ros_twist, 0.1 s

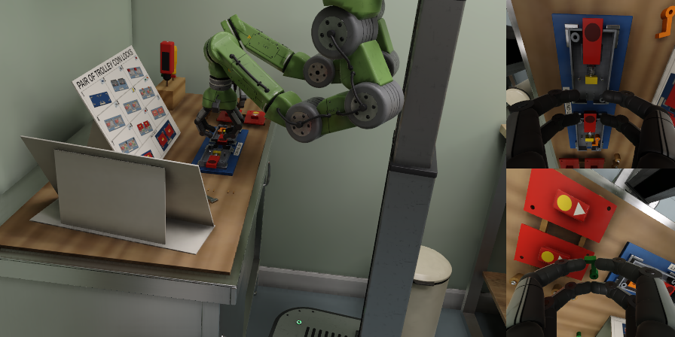R 458 -230 66, -5 8 -100, -57 82 9, 11, tips 18 -13 131, 18 14 131, -18 6 130, -18 -6 130. L 408 46 72, 2 -11 -99, 99 16 1, 28, tips 18 22 131, 18 -22 131, -18 -22 130, -18 22 130. Base. Camera -38 1408 621, 22 -88 -41, -96 -27 6

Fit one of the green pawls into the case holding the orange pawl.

right_twist: {linear: {x: -0.011, y: 0.066, z: 0.004}, angular: {x: 0.11, y: -0.14, z: 0.64}}
right_gripper: {position: 0.000}
right_thumb: {thumb_x: 0.000, thumb_y: 0.000, thumb_z: 0.000}
right_index: {index_x: 0.000, index_y: 0.000, index_z: 0.000}
right_middle: {middle_x: 0.000, middle_y: 0.000, middle_z: 0.000}
right_ring: {ring_x: 0.000, ring_y: 0.000, ring_z: 0.000}
left_twist: {linear: {x: 0.000, y: 0.000, z: 0.000}, angular: {x: 0.00, y: 0.00, z: 0.00}}
left_gripper: {position: 0.029}
left_thumb: {thumb_x: 0.000, thumb_y: 0.000, thumb_z: 0.000}
left_index: {index_x: 0.000, index_y: 0.000, index_z: 0.000}
left_middle: {middle_x: 0.000, middle_y: 0.000, middle_z: 0.000}
left_ring: {ring_x: 0.000, ring_y: 0.000, ring_z: 0.000}
cmd_vel: {linear: {x: 0.000, y: 0.000}, angular: {z: 0.00}}
